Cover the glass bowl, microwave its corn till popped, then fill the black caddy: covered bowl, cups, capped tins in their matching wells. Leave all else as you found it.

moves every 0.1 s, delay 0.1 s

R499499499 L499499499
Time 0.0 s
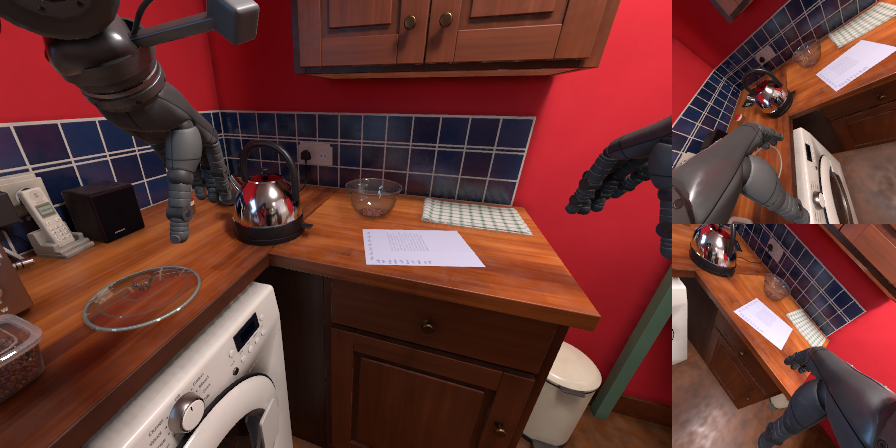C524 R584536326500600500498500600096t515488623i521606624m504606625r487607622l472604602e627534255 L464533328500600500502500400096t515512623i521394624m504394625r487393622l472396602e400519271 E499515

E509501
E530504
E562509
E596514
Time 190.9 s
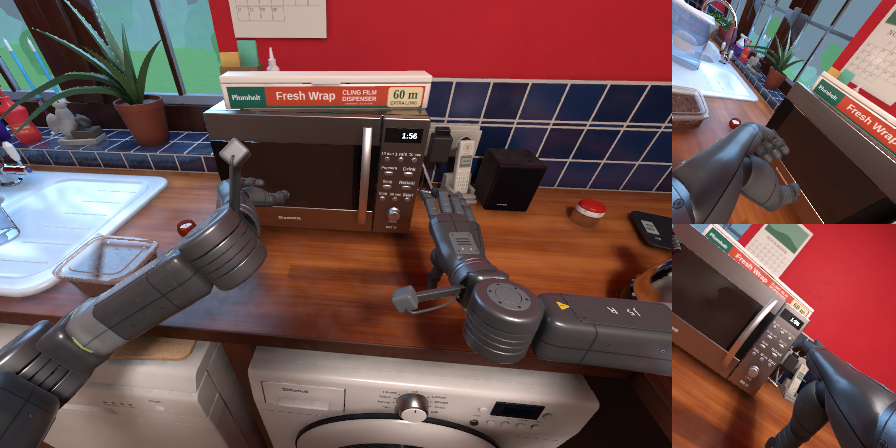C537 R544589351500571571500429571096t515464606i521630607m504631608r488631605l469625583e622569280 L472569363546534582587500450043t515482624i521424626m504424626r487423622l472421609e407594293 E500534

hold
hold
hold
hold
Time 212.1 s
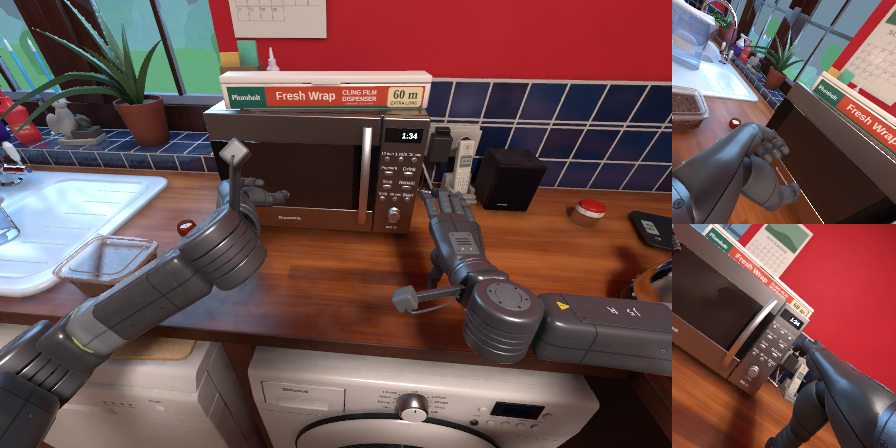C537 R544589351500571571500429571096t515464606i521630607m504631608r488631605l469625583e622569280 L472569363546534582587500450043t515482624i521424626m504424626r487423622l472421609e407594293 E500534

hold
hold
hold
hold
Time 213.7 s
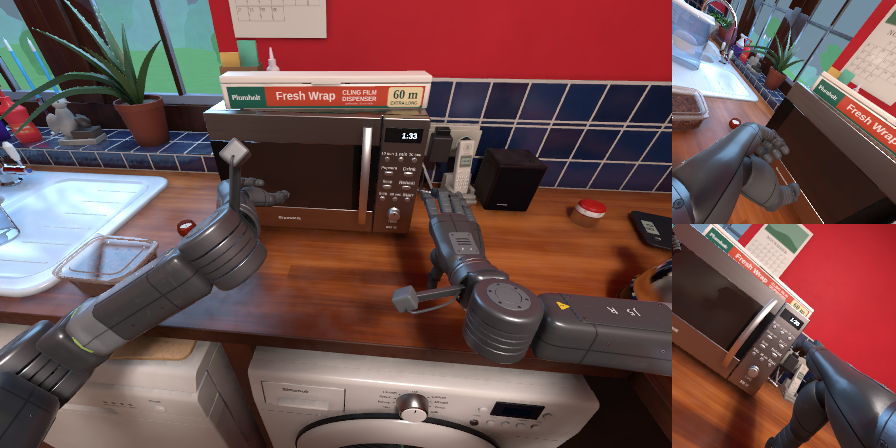C537 R544589351500571571500429571096t515464606i521630607m504631608r488631605l469625583e622569280 L472569363546534582587500450043t515482624i521424626m504424626r487423622l472421609e407594293 E500534

hold
hold
hold
hold
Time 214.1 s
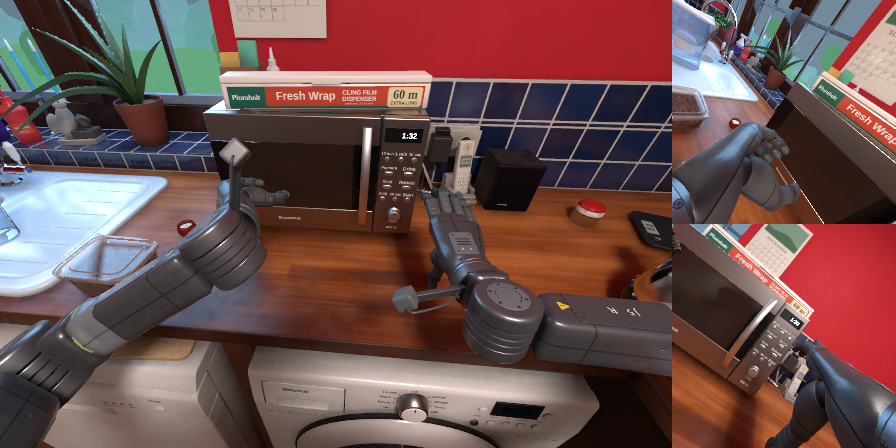C537 R544589351500571571500429571096t515464606i521630607m504631608r488631605l469625583e622569280 L472569363546534582587500450043t515482624i521424626m504424626r487423622l472421609e407594293 E500534

hold
hold
hold
hold
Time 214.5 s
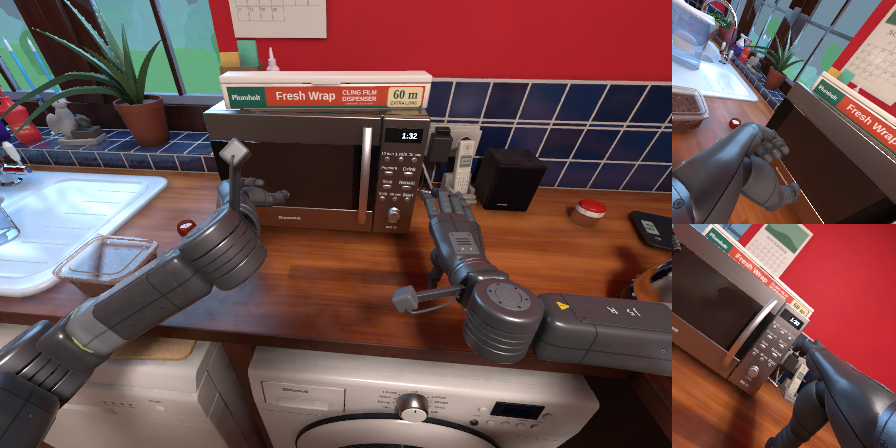C537 R544589351500571571500429571096t515464606i521630607m504631608r488631605l469625583e622569280 L472569363546534582587500450043t515482624i521424626m504424626r487423622l472421609e407594293 E500534

hold
hold
hold
hold
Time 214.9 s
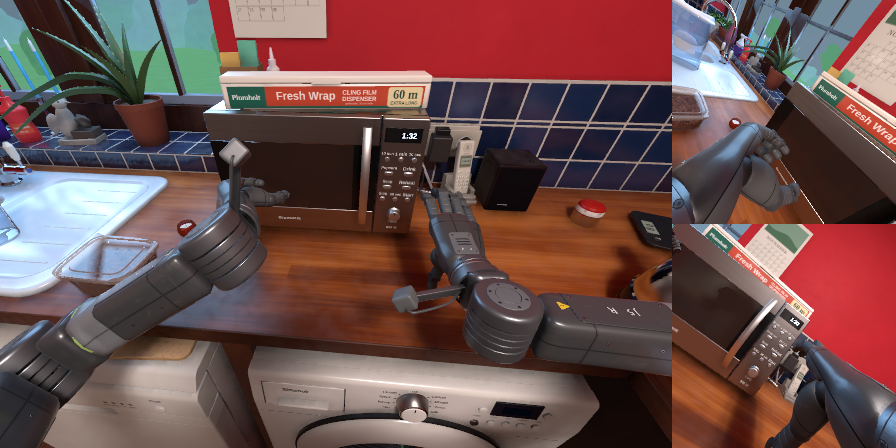C537 R544589351500571571500429571096t515464606i521630607m504631608r488631605l469625583e622569280 L472569363546534582587500450043t515482624i521424626m504424626r487423622l472421609e407594293 E500534

hold
hold
hold
hold
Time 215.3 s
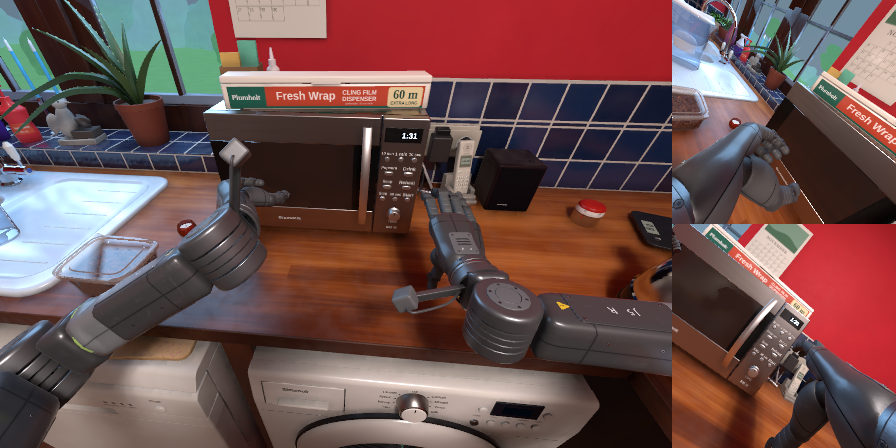C537 R544589351500571571500429571096t515464606i521630607m504631608r488631605l469625583e622569280 L472569363546534582587500450043t515482624i521424626m504424626r487423622l472421609e407594293 E500534

hold
hold
hold
hold
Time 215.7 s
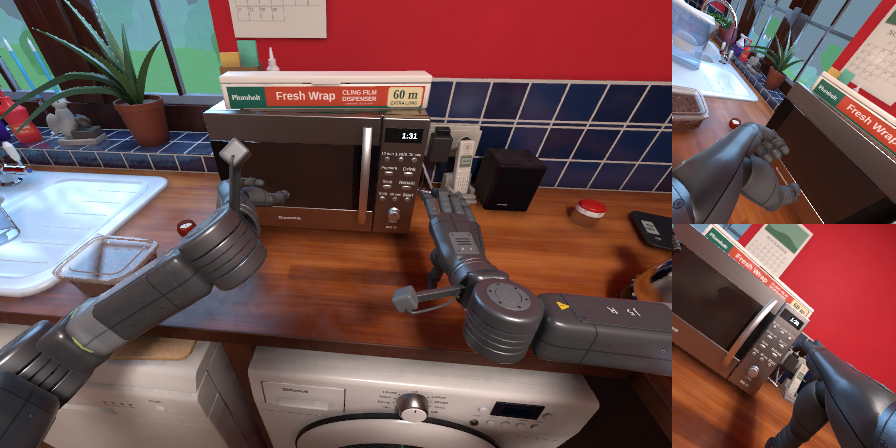C537 R544589351500571571500429571096t515464606i521630607m504631608r488631605l469625583e622569280 L472569363546534582587500450043t515482624i521424626m504424626r487423622l472421609e407594293 E500534

hold
hold
hold
hold
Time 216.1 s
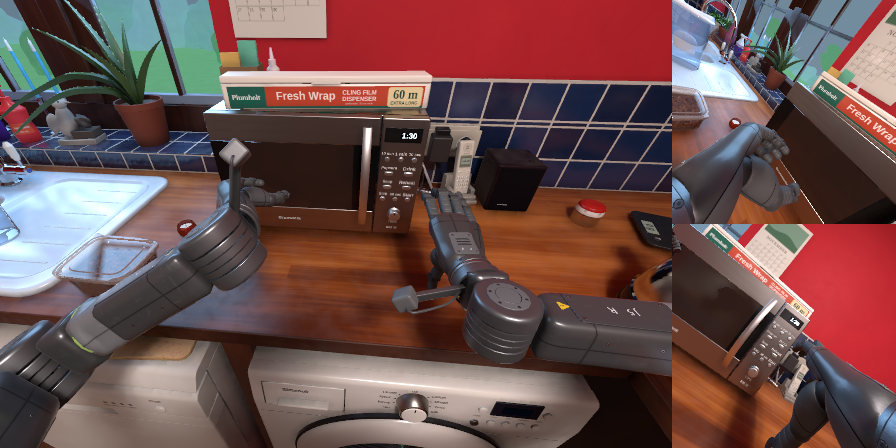C537 R544589351500571571500429571096t515464606i521630607m504631608r488631605l469625583e622569280 L472569363546534582587500450043t515482624i521424626m504424626r487423622l472421609e407594293 E500534

hold
hold
hold
hold
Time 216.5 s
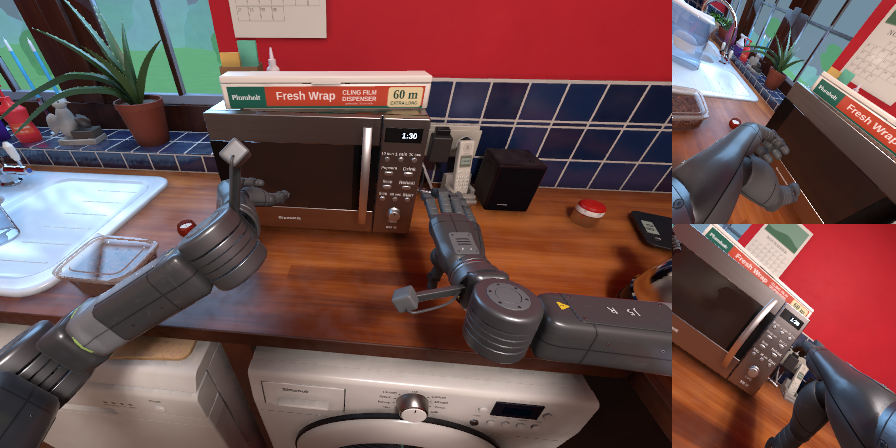C537 R544589351500571571500429571096t515464606i521630607m504631608r488631605l469625583e622569280 L472569363546534582587500450043t515482624i521424626m504424626r487423622l472421609e407594293 E500534

hold
hold
hold
hold
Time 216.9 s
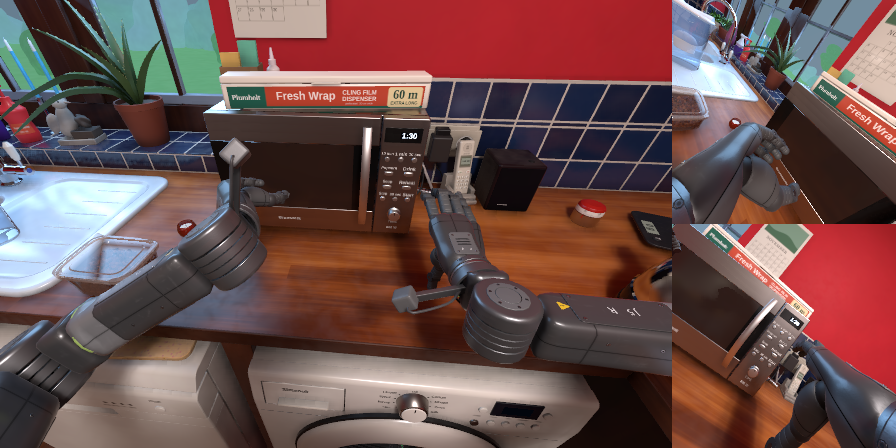C537 R544589351500571571500429571096t515464606i521630607m504631608r488631605l469625583e622569280 L472569363546534582587500450043t515482624i521424626m504424626r487423622l472421609e407594293 E500534

hold
hold
hold
hold
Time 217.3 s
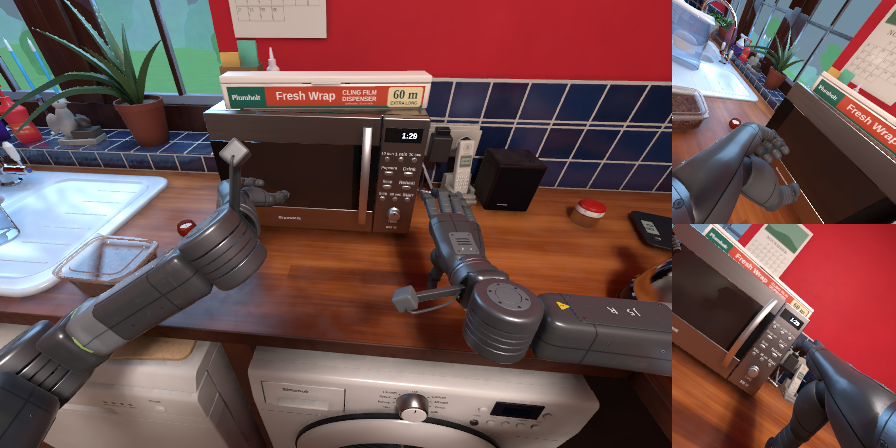C537 R544589351500571571500429571096t515464606i521630607m504631608r488631605l469625583e622569280 L472569363546534582587500450043t515482624i521424626m504424626r487423622l472421609e407594293 E500534

hold
hold
hold
hold
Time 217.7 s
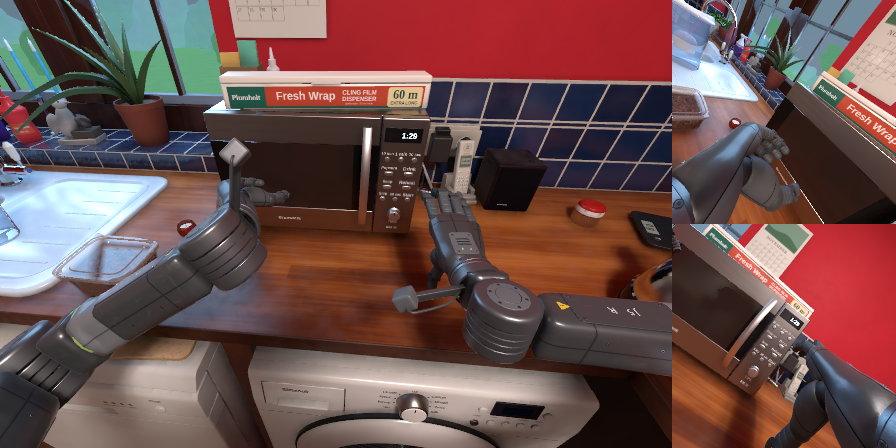C537 R544589351500571571500429571096t515464606i521630607m504631608r488631605l469625583e622569280 L472569363546534582587500450043t515482624i521424626m504424626r487423622l472421609e407594293 E500534

hold
hold
hold
hold
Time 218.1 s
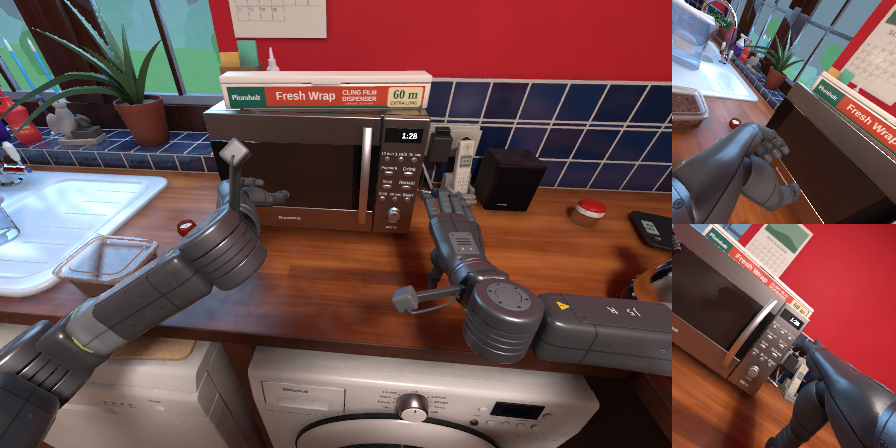C537 R544589351500571571500429571096t515464606i521630607m504631608r488631605l469625583e622569280 L472569363546534582587500450043t515482624i521424626m504424626r487423622l472421609e407594293 E500534

hold
hold
hold
hold
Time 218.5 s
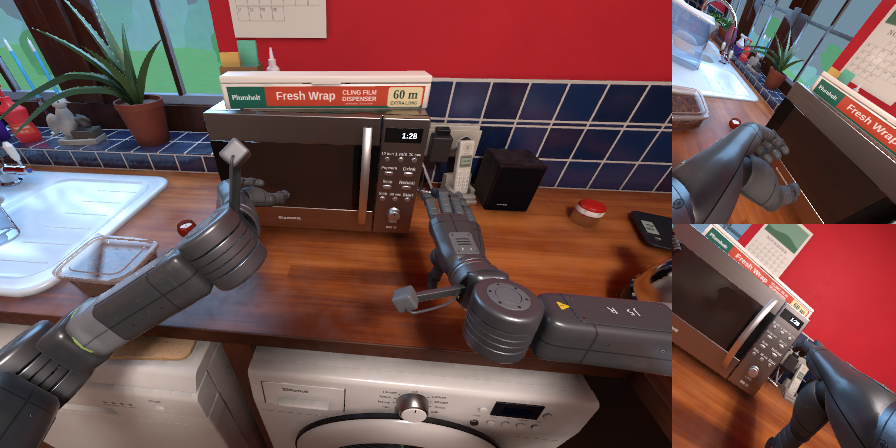C537 R544589351500571571500429571096t515464606i521630607m504631608r488631605l469625583e622569280 L472569363546534582587500450043t515482624i521424626m504424626r487423622l472421609e407594293 E500534

hold
hold
hold
hold
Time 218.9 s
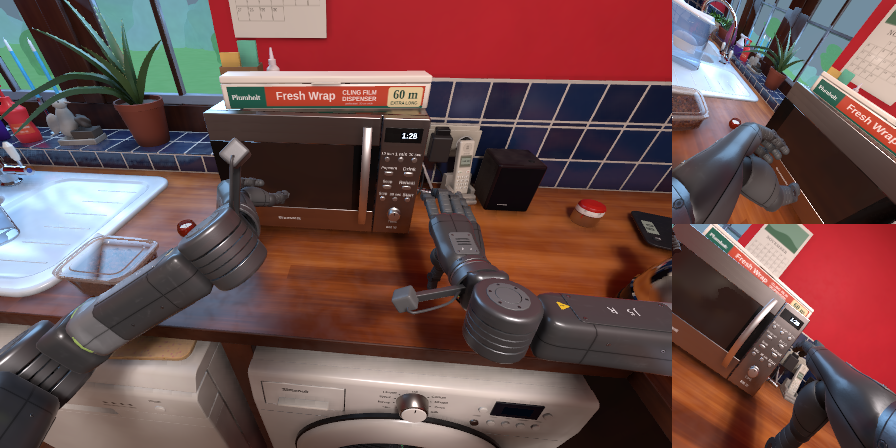C537 R544589351500571571500429571096t515464606i521630607m504631608r488631605l469625583e622569280 L472569363546534582587500450043t515482624i521424626m504424626r487423622l472421609e407594293 E500534

hold
hold
hold
hold
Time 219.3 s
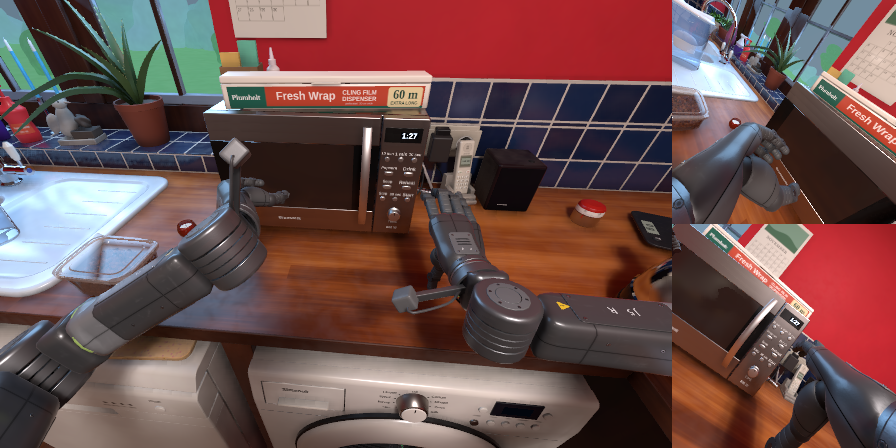C537 R544589351500571571500429571096t515464606i521630607m504631608r488631605l469625583e622569280 L472569363546534582587500450043t515482624i521424626m504424626r487423622l472421609e407594293 E500534

hold
hold
hold
hold
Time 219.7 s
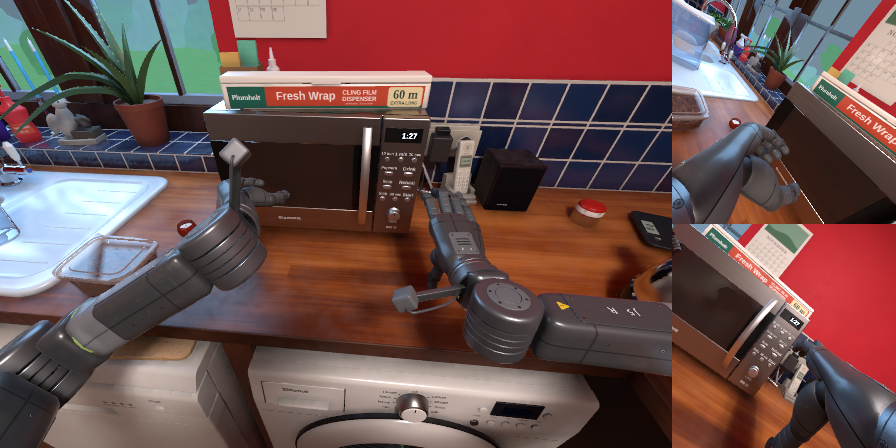C537 R544589351500571571500429571096t515464606i521630607m504631608r488631605l469625583e622569280 L472569363546534582587500450043t515482624i521424626m504424626r487423622l472421609e407594293 E500534

hold
hold
hold
hold
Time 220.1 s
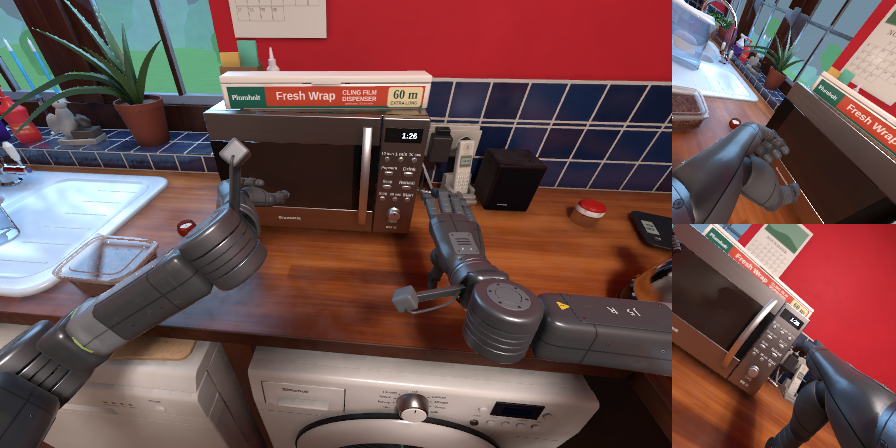C537 R544589351500571571500429571096t515464606i521630607m504631608r488631605l469625583e622569280 L472569363546534582587500450043t515482624i521424626m504424626r487423622l472421609e407594293 E500534

hold
hold
hold
hold
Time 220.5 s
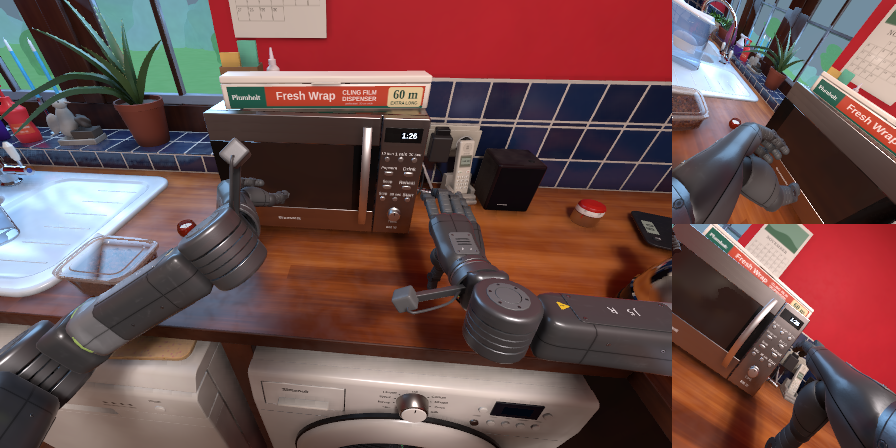C537 R544589351500571571500429571096t515464606i521630607m504631608r488631605l469625583e622569280 L472569363546534582587500450043t515482624i521424626m504424626r487423622l472421609e407594293 E500534

hold
hold
hold
hold
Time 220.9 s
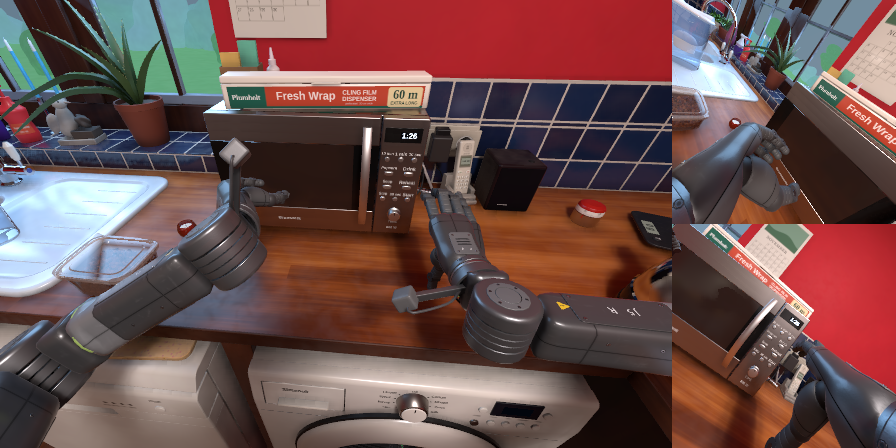C537 R544589351500571571500429571096t515464606i521630607m504631608r488631605l469625583e622569280 L472569363546534582587500450043t515482624i521424626m504424626r487423622l472421609e407594293 E500534

hold
hold
hold
hold
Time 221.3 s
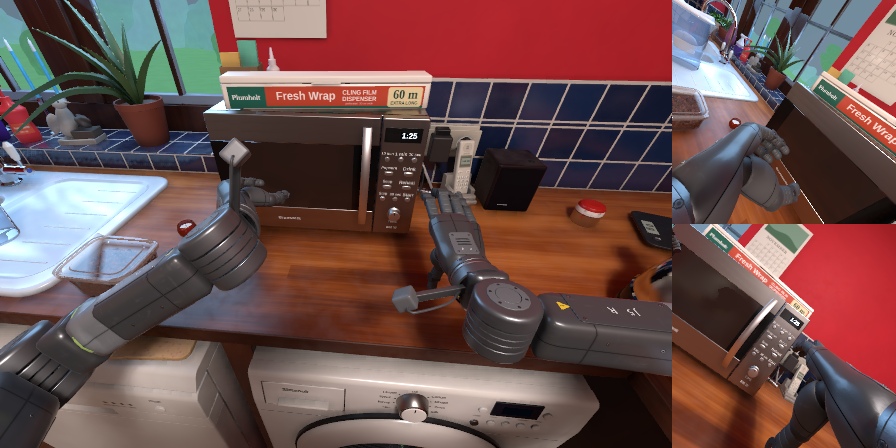C537 R544589351500571571500429571096t515464606i521630607m504631608r488631605l469625583e622569280 L472569363546534582587500450043t515482624i521424626m504424626r487423622l472421609e407594293 E500534

hold
hold
hold
hold
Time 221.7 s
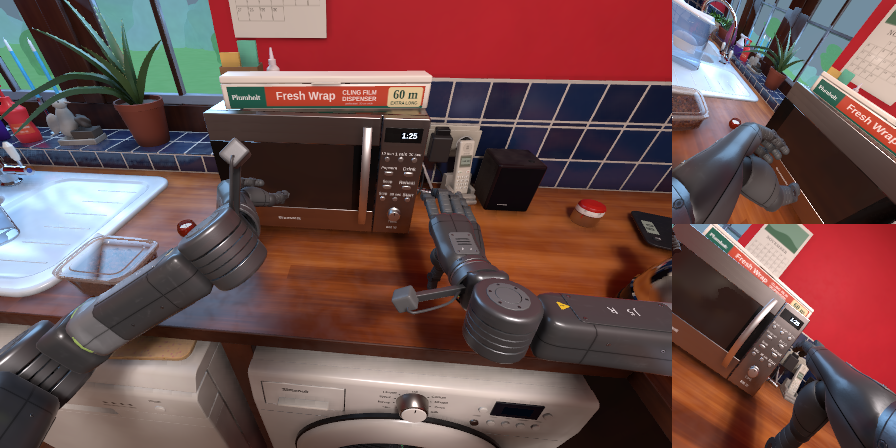C537 R544589351500571571500429571096t515464606i521630607m504631608r488631605l469625583e622569280 L472569363546534582587500450043t515482624i521424626m504424626r487423622l472421609e407594293 E500534

hold
hold
hold
hold
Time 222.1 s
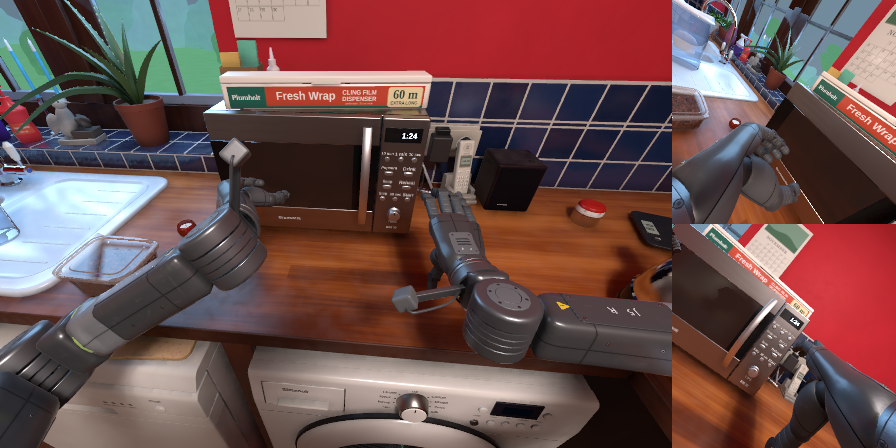C537 R544589351500571571500429571096t515464606i521630607m504631608r488631605l469625583e622569280 L472569363546534582587500450043t515482624i521424626m504424626r487423622l472421609e407594293 E500534

hold
hold
hold
hold
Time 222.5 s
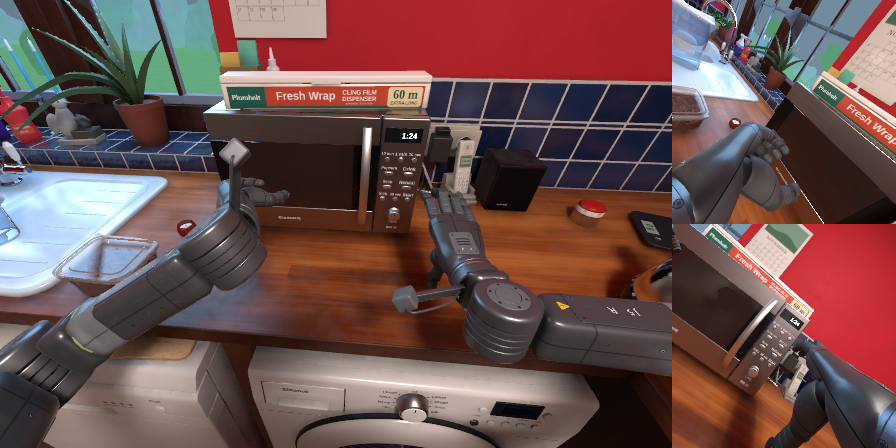C537 R544589351500571571500429571096t515464606i521630607m504631608r488631605l469625583e622569280 L472569363546534582587500450043t515482624i521424626m504424626r487423622l472421609e407594293 E500534

hold
hold
hold
hold
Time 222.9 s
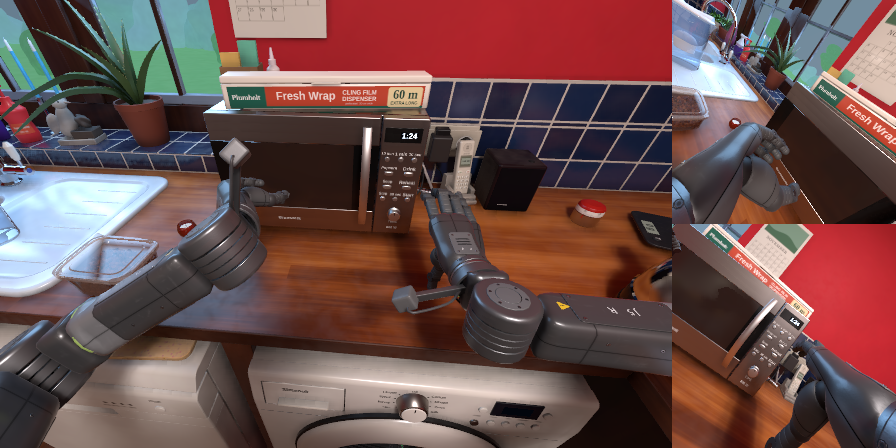C537 R544589351500571571500429571096t515464606i521630607m504631608r488631605l469625583e622569280 L472569363546534582587500450043t515482624i521424626m504424626r487423622l472421609e407594293 E500534

hold
hold
hold
hold
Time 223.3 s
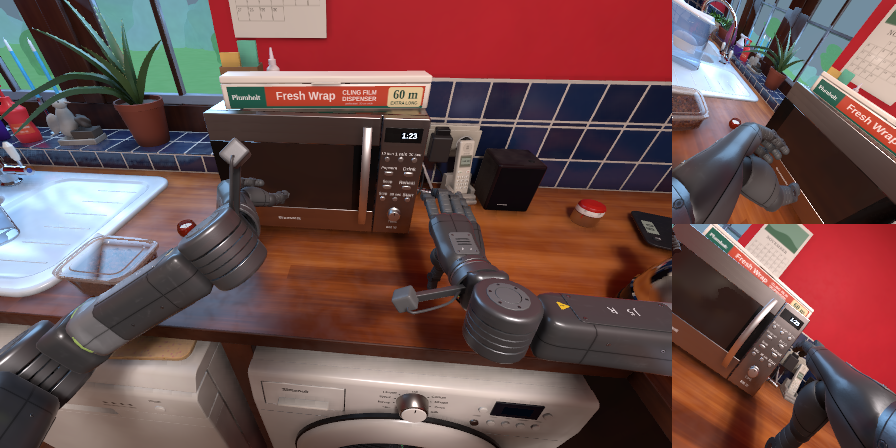C537 R544589351500571571500429571096t515464606i521630607m504631608r488631605l469625583e622569280 L472569363546534582587500450043t515482624i521424626m504424626r487423622l472421609e407594293 E500534

hold
hold
hold
hold
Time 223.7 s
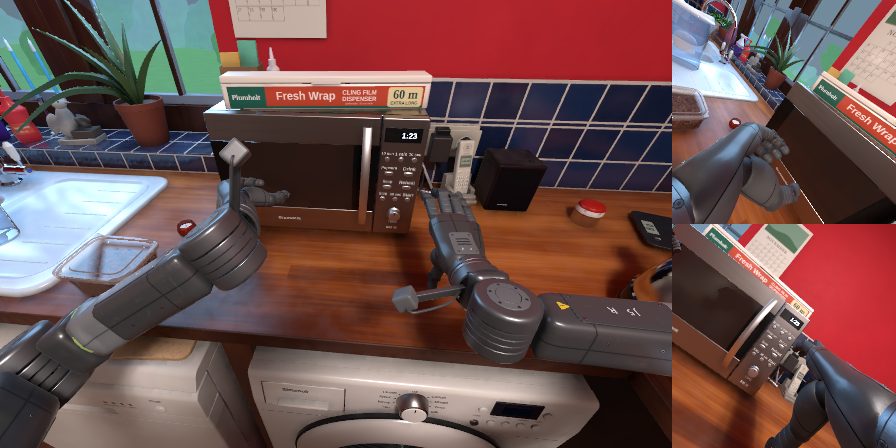C537 R544589351500571571500429571096t515464606i521630607m504631608r488631605l469625583e622569280 L472569363546534582587500450043t515482624i521424626m504424626r487423622l472421609e407594293 E500534

hold
hold
hold
hold
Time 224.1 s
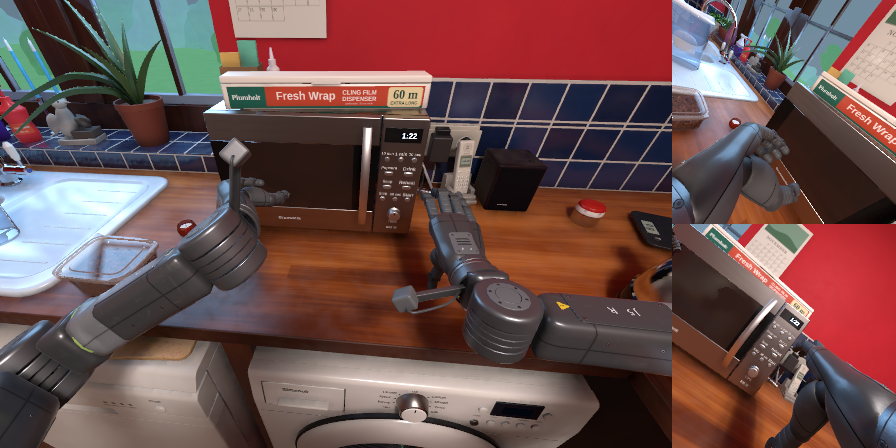C537 R544589351500571571500429571096t515464606i521630607m504631608r488631605l469625583e622569280 L472569363546534582587500450043t515482624i521424626m504424626r487423622l472421609e407594293 E500534

hold
hold
hold
hold
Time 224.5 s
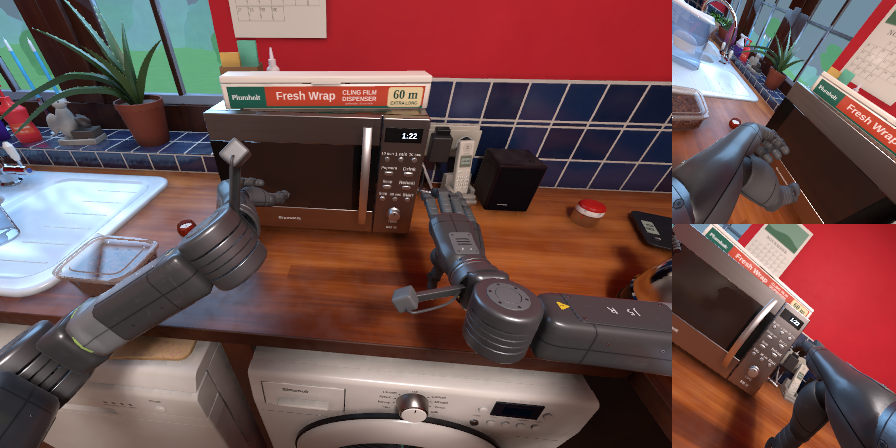C537 R544589351500571571500429571096t515464606i521630607m504631608r488631605l469625583e622569280 L472569363546534582587500450043t515482624i521424626m504424626r487423622l472421609e407594293 E500534

hold
hold
hold
hold
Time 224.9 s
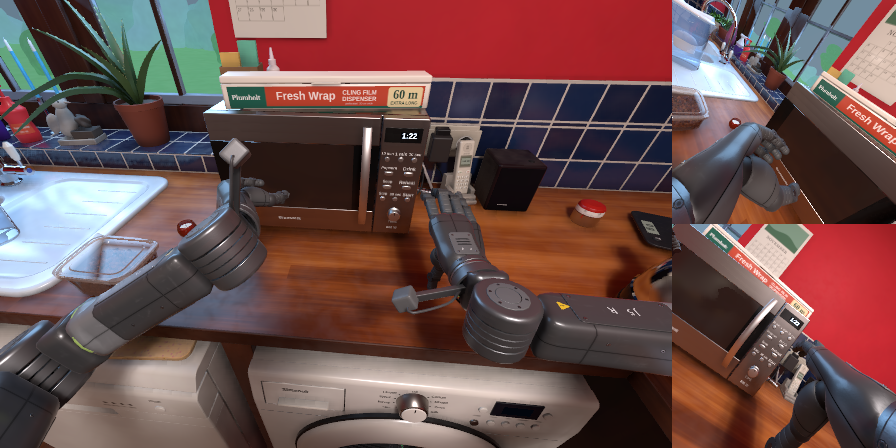C537 R544589351500571571500429571096t515464606i521630607m504631608r488631605l469625583e622569280 L472569363546534582587500450043t515482624i521424626m504424626r487423622l472421609e407594293 E500534

hold
hold
hold
hold
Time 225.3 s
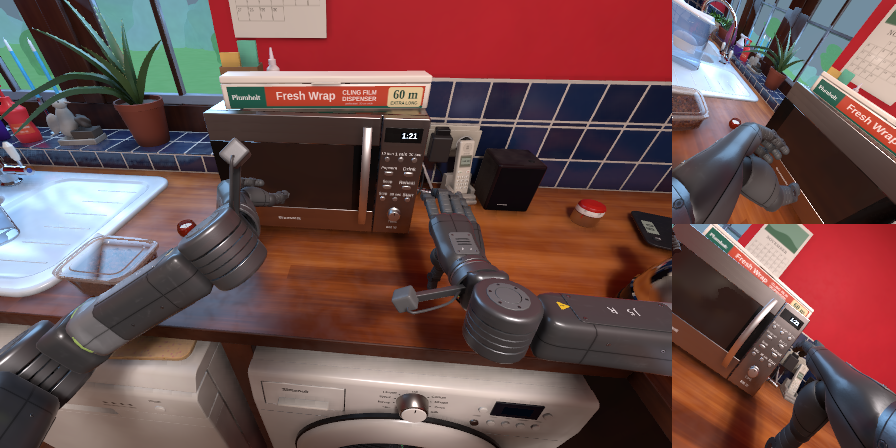C537 R544589351500571571500429571096t515464606i521630607m504631608r488631605l469625583e622569280 L472569363546534582587500450043t515482624i521424626m504424626r487423622l472421609e407594293 E500534

hold
hold
hold
hold
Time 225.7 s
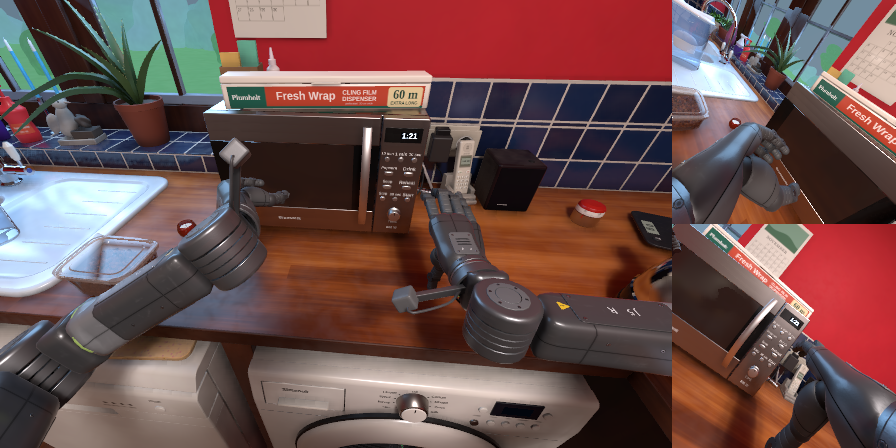C537 R544589351500571571500429571096t515464606i521630607m504631608r488631605l469625583e622569280 L472569363546534582587500450043t515482624i521424626m504424626r487423622l472421609e407594293 E500534

hold
hold
hold
hold
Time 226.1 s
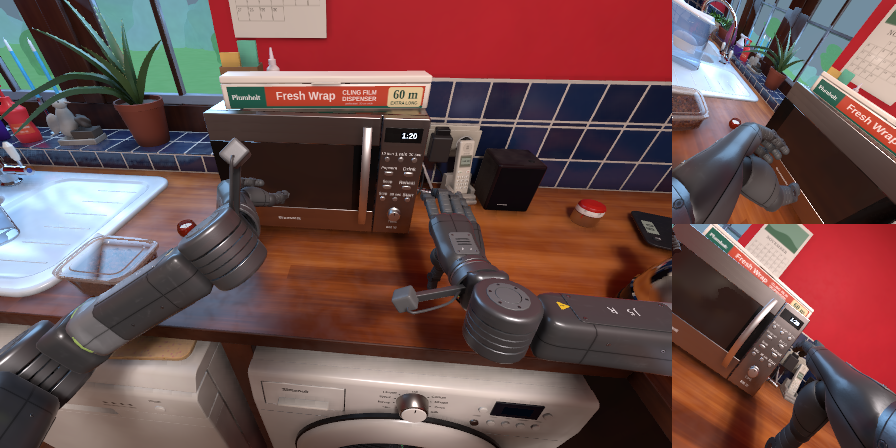C537 R544589351500571571500429571096t515464606i521630607m504631608r488631605l469625583e622569280 L472569363546534582587500450043t515482624i521424626m504424626r487423622l472421609e407594293 E500534

hold
hold
hold
hold
